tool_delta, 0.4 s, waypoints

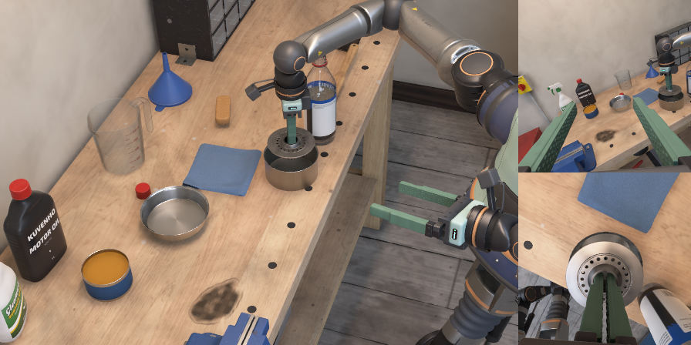R 8 1238 1436, -1 100 1, -7 -1 100, 4. L 163 967 970, -80 14 58, 60 23 77, 80. Camera 1339, -4 68 73, 100 5 0

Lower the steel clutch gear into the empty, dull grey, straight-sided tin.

R498502538500500500512 L500500500
